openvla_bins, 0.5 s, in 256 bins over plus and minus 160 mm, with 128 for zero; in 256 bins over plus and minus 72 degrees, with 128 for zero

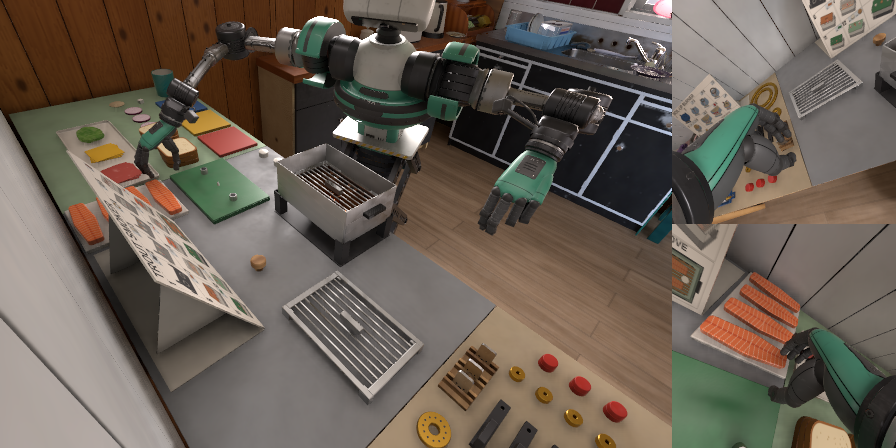R -493 -155 1013, -5 78 63, -80 35 -49, 54, tips 15 13 124, 21 81 125, 4 82 125, -13 82 121, -28 84 109. L 293 -5 661, -7 75 66, 67 -45 59, 24, tips 15 -28 125, 23 -67 125, 6 -67 125, -10 -40 66, -21 -40 59. Base. Camera 638, 7 -76 -65

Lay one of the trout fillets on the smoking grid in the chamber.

128 128 128 128 128 128 143 128 128 128 128 128 128 128 128 128 128 128 128 128 128 128 128 128 128 128 128 128 62 128 128 128 128 128 128 128 128 128 128 128 128 128 128 128 132 105 136
